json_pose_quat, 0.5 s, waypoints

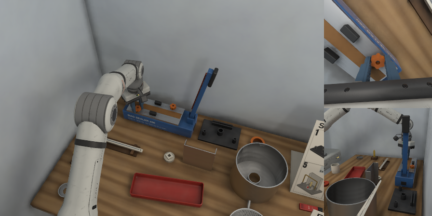R 723 74 89, 0 0 -100, -75 66 0, 26. Camera -16 -270 1062, 61 19 -77, 29 -96 -1
{"arm": {"position": [0.723, 0.074, 0.089], "rotation": [0.001, 0.414, -0.910, 0.002], "gripper": 0.026}}

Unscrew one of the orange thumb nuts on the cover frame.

{"arm": {"position": [0.723, 0.073, 0.089], "rotation": [0.002, 0.756, -0.654, 0.004], "gripper": 0.000}}
